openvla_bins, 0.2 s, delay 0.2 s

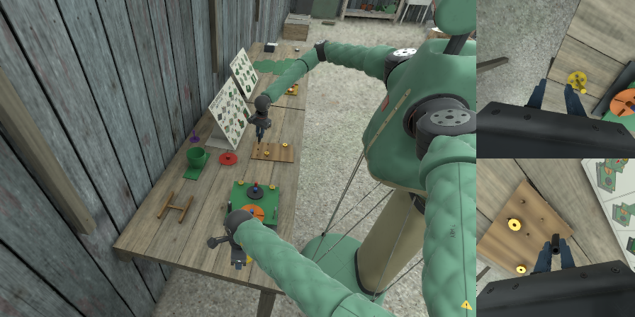R 126 -135 1475, -1 75 66, -78 -42 46, 16. L 3 344 857, -1 75 66, 6 -66 75, 36. Base. Camera 944, 2 -75 -66

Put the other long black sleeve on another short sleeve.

130 147 94 128 128 128 0 128 128 128 128 128 128 84 128 128 128
